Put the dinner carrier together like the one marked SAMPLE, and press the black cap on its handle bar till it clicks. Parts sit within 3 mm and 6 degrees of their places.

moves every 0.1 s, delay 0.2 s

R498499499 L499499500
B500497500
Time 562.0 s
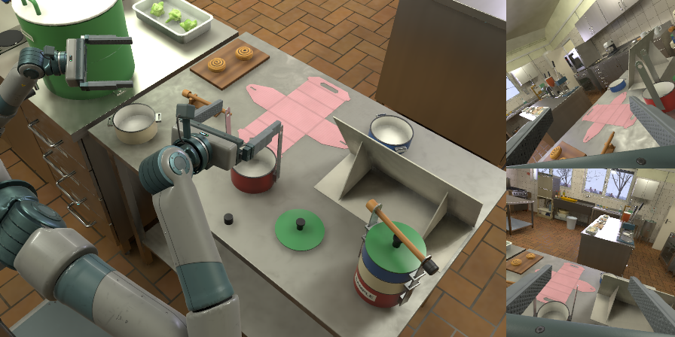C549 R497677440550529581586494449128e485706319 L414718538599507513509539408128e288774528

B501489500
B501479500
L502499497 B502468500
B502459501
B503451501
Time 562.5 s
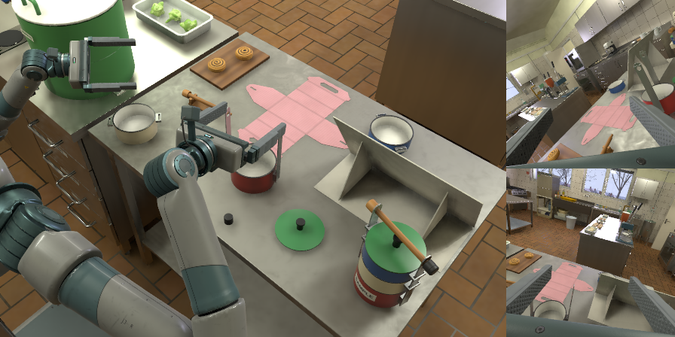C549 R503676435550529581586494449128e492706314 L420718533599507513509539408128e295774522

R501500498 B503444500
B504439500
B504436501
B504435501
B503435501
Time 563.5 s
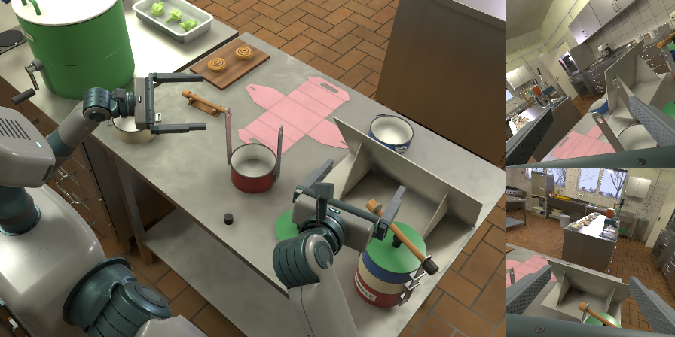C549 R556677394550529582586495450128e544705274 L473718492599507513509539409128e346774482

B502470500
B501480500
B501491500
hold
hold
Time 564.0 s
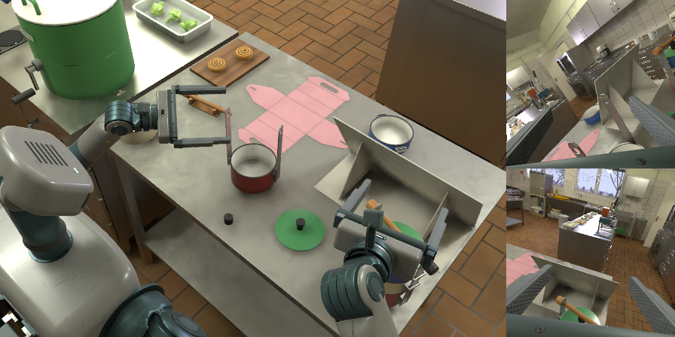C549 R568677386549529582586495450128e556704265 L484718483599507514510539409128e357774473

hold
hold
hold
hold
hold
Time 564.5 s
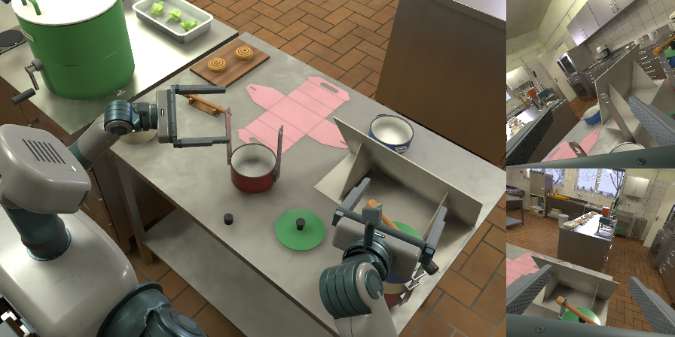C549 R567677386550529582586495450128e556706266 L484718484599507514510539408128e358774473

hold
R498494502499498500500 L495502504499499500500
R499489505499496500500 L492505507499499501500
R499486505499495500500e489463482 L489507510498498501500
R499485505499495500500e478445470 L488507511498498501500
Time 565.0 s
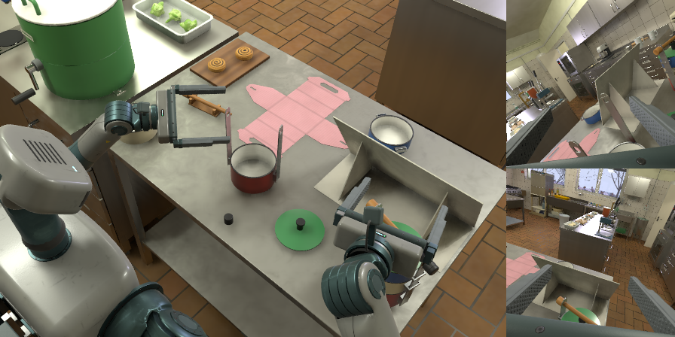C549 R568675387548530583587494452128e555701264 L483719485599508514510538408128e356774473

R498481507498493500500e468424467 L485509515497497502500
R498475513497489500500e467417476 L479514521496496503500
R496469518496486500500 L474518527495495504460
R493474527496483500500 L467525531494493505460
R489485534496481500500 L461529534492491506460
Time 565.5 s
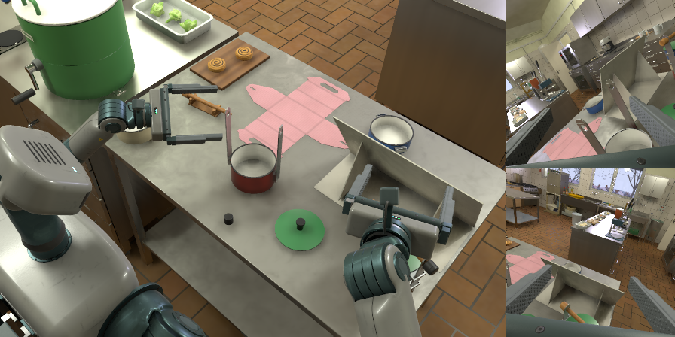C549 R567666392536534587593493464128e543671253 L475725493597512519513534407119e346772472

R483504541496480501500 L455532533490489507460
R478520545496479501500 L452532530489488508460
R475531546496480501500 L451533527488487509500
R475536545496481500500 L450533524488487509500
R474537544496481500500e521486546 L449533523487487510500e466488485
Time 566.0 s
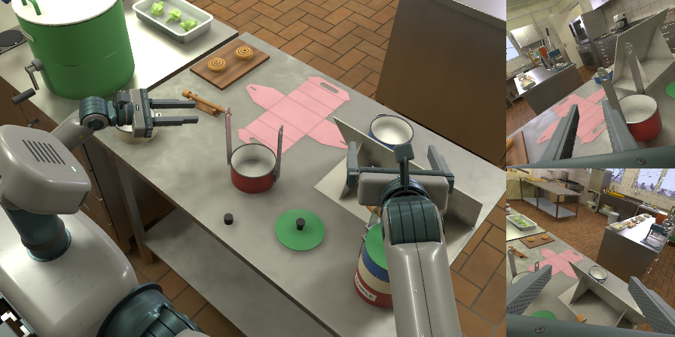C549 R560669410509541591600492494128e545654265 L456739508591527531526522406039e328769465

R473538544495480501500e521486551 L448533523487486510500e467486486
R472537544495480501500e521489555 L447533523487486510500e470486487
R472538544495480501500e523496559 L446533523487486510500
R469537544496480501500 L446532522487486510500
R466536542496479501500 L447530521488486510500
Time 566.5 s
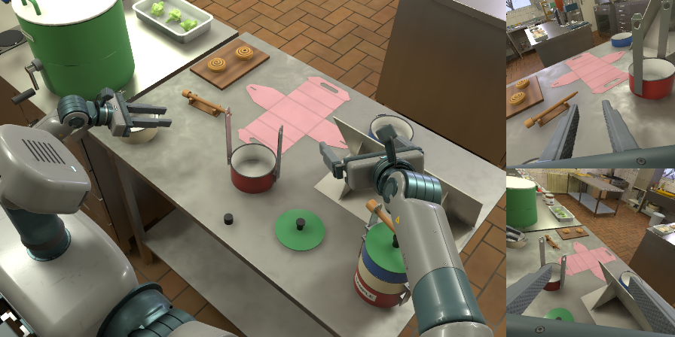C549 R549686431482549585597494524128e555648288 L433754519578547541543508410039e313763458

R463533540495479501500 L452527519489488509500
R462531537495479501500 L460522516491490508500
R464526533496482501500 L472515510494493505500
R469522527497485501500 L486507504497496503500
R479513517498490500500
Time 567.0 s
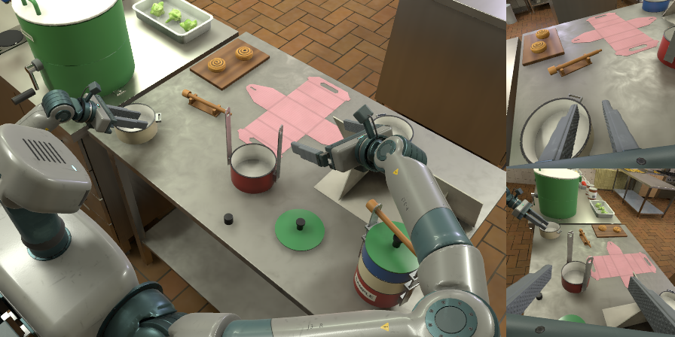C549 R534701450456555571585499553128e564653317 L413766527564563545557500418039e306759454

R490506507499495500500
L500498498500500500500
hold
hold
hold
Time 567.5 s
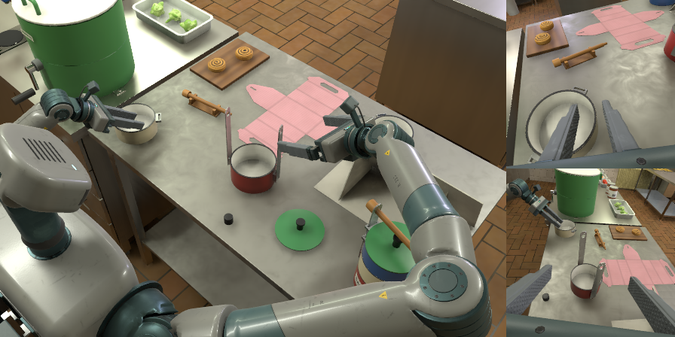C549 R529705454450556566579500561128e565655325 L412767527562564545558500419039e305759454

hold
hold
R500498498 L500498498
R500498497
hold
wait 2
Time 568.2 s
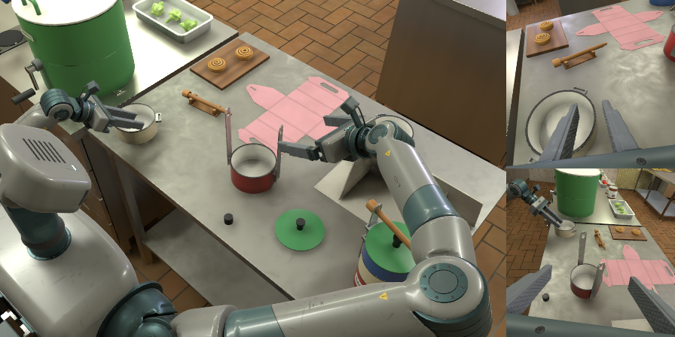C549 R529705454450556566579500561128e565655325 L412767527562564545558500419039e305759454

L503508501
L506517503
L509523504
L509523504
L509523504
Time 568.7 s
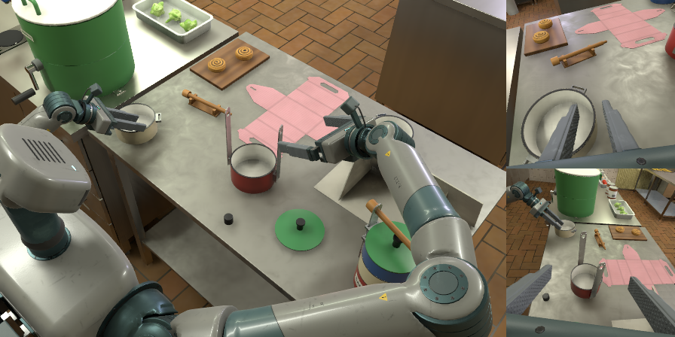C549 R529705454450556566579500561128e565655325 L414772528562564545558500419039e307761453

L508522504
L505515502
hold
L500501499
L500499499500500500461
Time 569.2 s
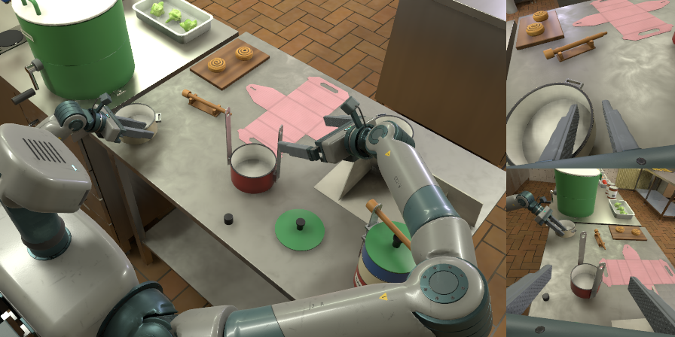C549 R529705454450556566579500561128e565655325 L417780530562564545558500419039e310765452

hold
hold
hold
hold
hold
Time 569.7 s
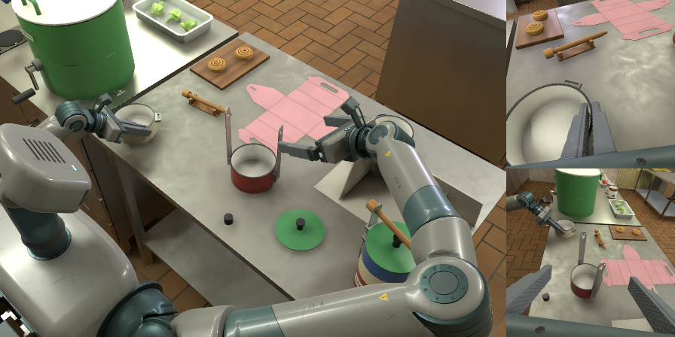C549 R529705454450556566579500561128e565655325 L417780530562564545558500419007e311765452

L501486499
L504472497
L515459491501502500500
L527455484501505501500
L537454479501506500500
L541454477500507500500
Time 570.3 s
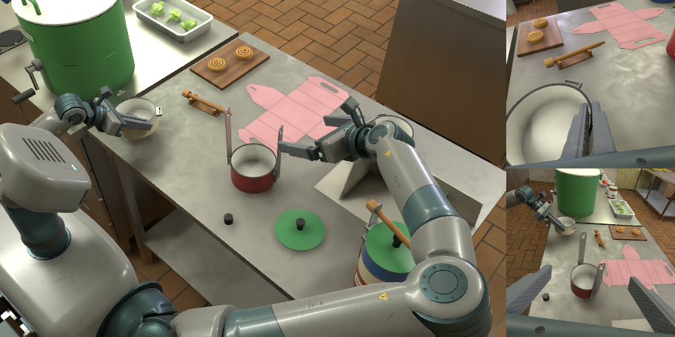C549 R529704454450556566579500561128e565655325 L422769528563564543557500418007e313761460

L543455475500507500500
L542454475501507500500
L542454475501507500500
L541453474501508499500
L541453474501508499500
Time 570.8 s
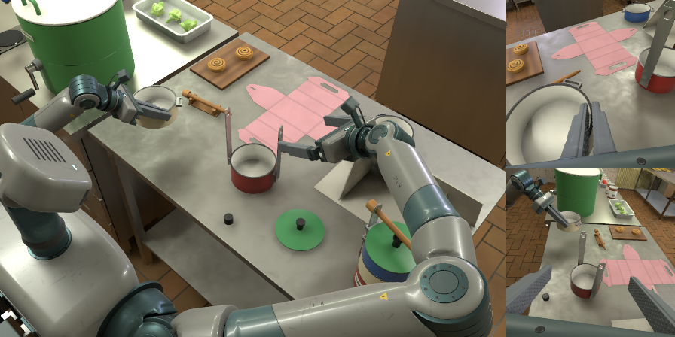C549 R529705454450556566579500561128e565655325 L441749517567565537548500413007e328755478

L540453474501508499500
L540453474500507500500
L540453473500507500500
L540453473501507500500
L539453473501508499500
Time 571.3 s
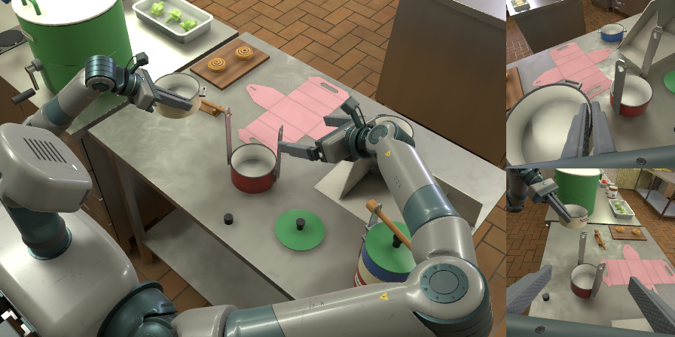C549 R529705454450556566579500561128e565655325 L459728506571565529538499408007e354746494

L539452474501508499500e552462522
L539452474500508499500e549456519
L540454473501507499500e540450518
L541458472500508499500e544456511
R499499499 L544472470501510499500e545473504
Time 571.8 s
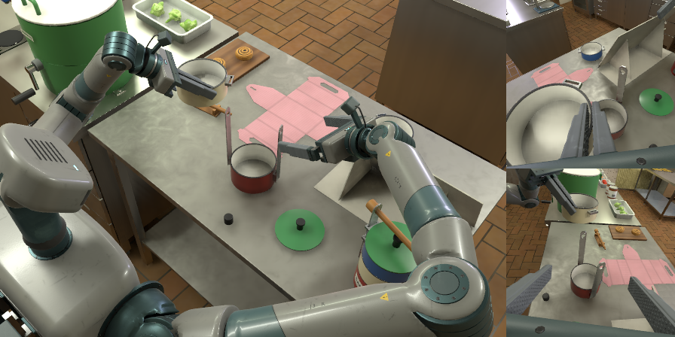C549 R529705454450556566579500561128e565655325 L478708494574565520527499404007e378728504

L547490467500512499500
L545514468501512499500
L540529471500512499500
L531535477500510499500
L523531482500509500500
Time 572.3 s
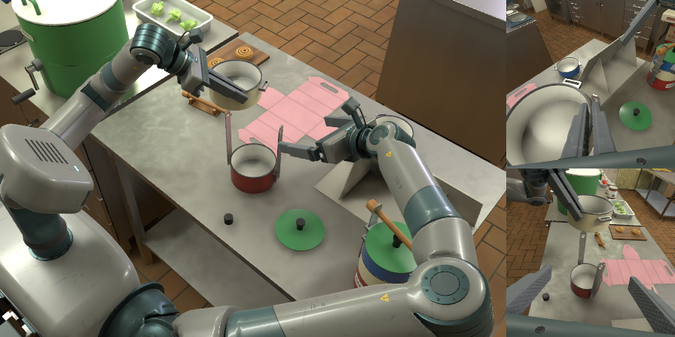C549 R529705454450556566579500561128e565655325 L498706480576564507510499401007e396725503

L512519489
hold
hold
L498499500501500499500
hold
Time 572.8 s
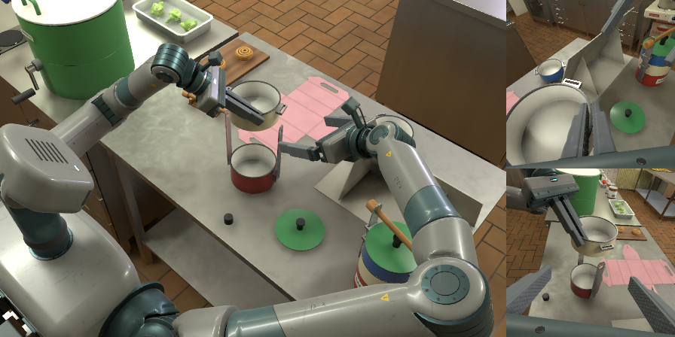C549 R529705454450556566579500561128e565655325 L505715476577564501502499400007e399731500

hold
L499498499
L499498499501500500500
L499503499
L499512500
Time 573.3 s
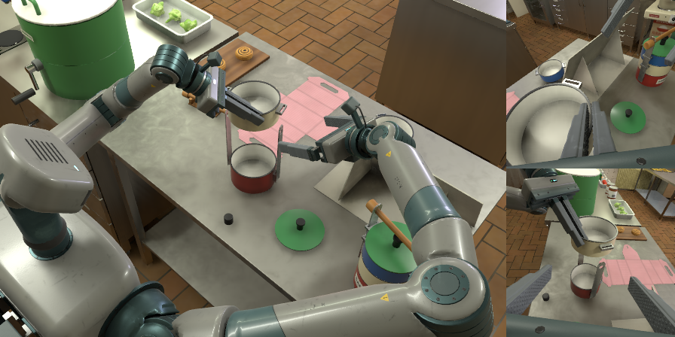C549 R529705454450556566579500561128e565655325 L505715476577564501502499400007e399731500

L498520500501500500500
L498524500
L498523499
L498519499501500501500
L498515499
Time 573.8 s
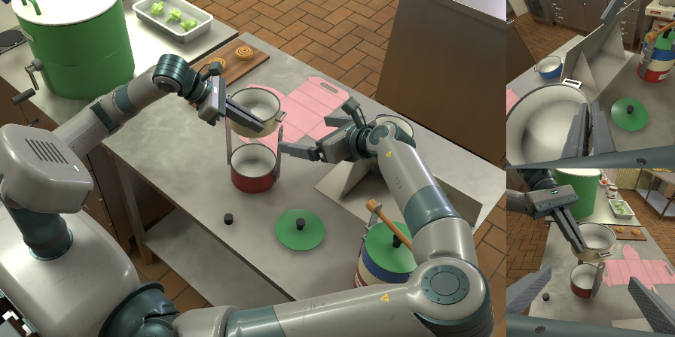C549 R529705454450556566579500561128e565655325 L505723476577564502502500400007e395737499

L499512499
L499510499
L499509500
L498506500
hold
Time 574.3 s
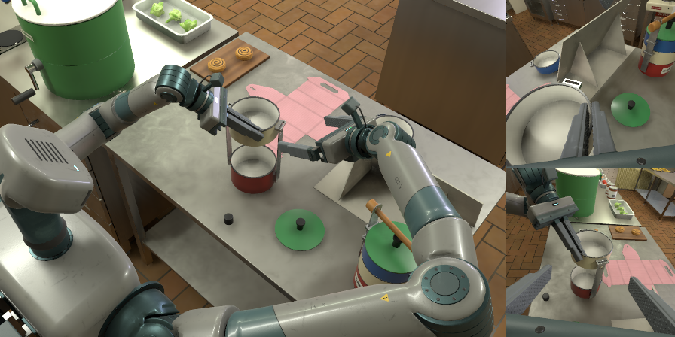C549 R529705454450556566579500561128e565655325 L505730476576565502502500400007e393741497

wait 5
L498498500
hold
hold
hold
L498510499
L498522499
L498532499501500499500
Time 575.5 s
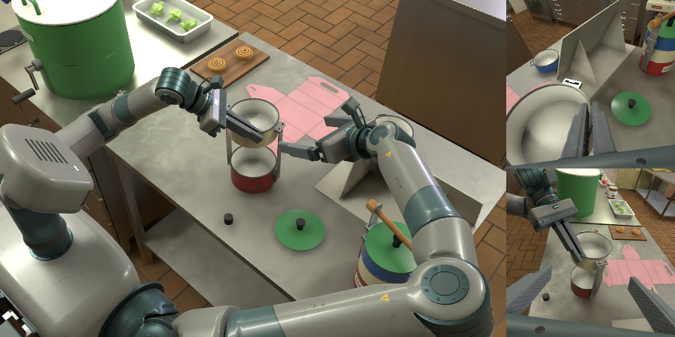C549 R529705454450556566579500561128e565655325 L505731476576565502502500400007e392742497

L499534499
L499535499
L499535499
L498535499
L498533500
